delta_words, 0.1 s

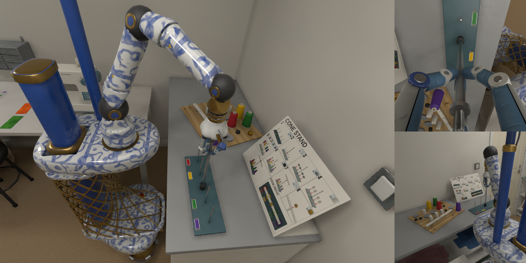R 92 500 475, 0 100 1, -94 0 35, 6, tips 0 -12 146, 10 5 146, -9 5 146. Base. Camera 1603, 6 66 75, 100 -9 0

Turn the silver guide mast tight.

R up 1 cw 4 close 6t500513493i482492489m515488490 B500500500
